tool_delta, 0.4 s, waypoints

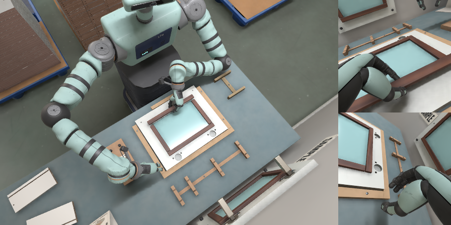R -73 918 87, 0 100 9, 100 0 -3, 31, tips 13 18 104, 20 61 106, 5 61 106. L 16 982 378, -40 88 -27, -55 0 83, 9, tips 12 -23 104, 13 -51 105, 6 -37 53. Base. Camera 1027, 0 94 34, 100 0 0

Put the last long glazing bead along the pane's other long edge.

R500500500500500500501t500500500i500500500m500500499 L500498501500500500491t502486496i502513495m500500499 B500500500
